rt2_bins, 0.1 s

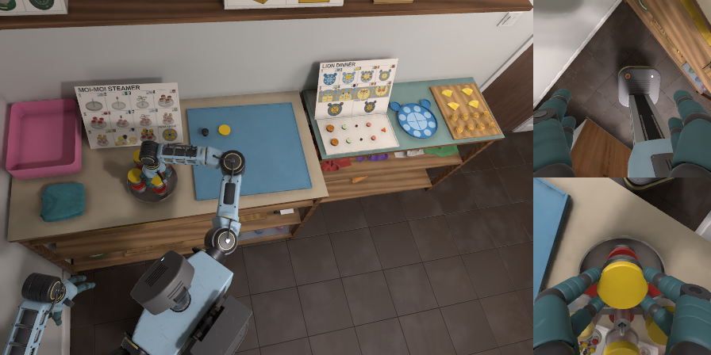R 472 -339 158, 1 0 -100, 29 96 0, 43, tips 19 -29 130, 19 30 131, -19 28 131, -19 -28 130. L 327 180 348, 0 0 -100, 0 -100 0, 112, tips 19 66 131, 19 -66 131, -19 -66 131, -19 66 131. Base. Camera -115 73 1607, 14 -43 -89, -82 -55 14

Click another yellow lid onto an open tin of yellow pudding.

0 128 128 126 128 128 128 192 128 128 128 128 128 128 128 128 128 128 128 128 128 128 128 128 128 128 0 128 128 128 128 128 128 128 128 128 128 128 128 128 128 128
